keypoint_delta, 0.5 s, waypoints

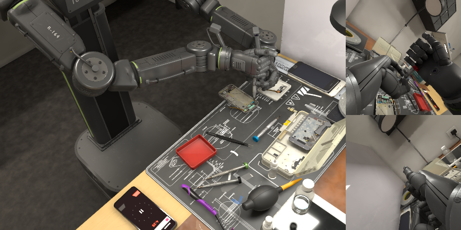R 202 596 709, 94 3 34, 34 -8 -94, 0, tips 45 84 65, 19 39 48, 4 38 46, -10 38 46, -24 38 53. L 144 673 676, -72 2 -69, -69 9 72, 1, tips 14 -28 90, 16 -46 92, 5 -38 53, -9 -35 48, -18 -34 43. Base. Camera 763, -8 75 66, 99 11 0

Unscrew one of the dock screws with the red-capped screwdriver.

R500500500500500500500500500t500500500i500501499m500501497r500501498l500501499 L500500500492501508508499492t500507500i499489500m500501505r500501501l501501503 B500500500
